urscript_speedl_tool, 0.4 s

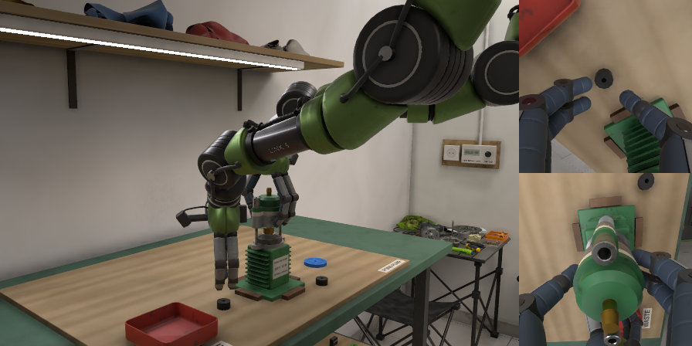R 17 203 918, -1 100 1, 77 1 -64, 49, tips 0 -32 144, 12 34 146, -12 34 146. L -64 295 819, 1 100 0, -18 0 98, 29, tips 0 24 145, 12 -22 147, -12 -22 147. Base. Camera 366, 0 12 99, 100 0 0

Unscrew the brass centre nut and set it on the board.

speedl(in_tool([0.000, 0.000, -0.016, 0.00, 0.00, 0.00]), a=5) # right
rq_move(187) # right
set_thumb([0.000, 0.000, 0.000]) # right
set_index([0.000, 0.000, 0.000]) # right
set_middle([0.000, 0.000, 0.000]) # right
speedl(in_tool([0.000, 0.000, 0.000, 0.00, 0.00, 0.00]), a=5) # left
rq_move(197) # left
set_thumb([0.000, 0.000, 0.000]) # left
set_index([0.000, 0.000, 0.000]) # left
set_middle([0.000, 0.000, 0.000]) # left
set_base([0.000, 0.000, 0.000])
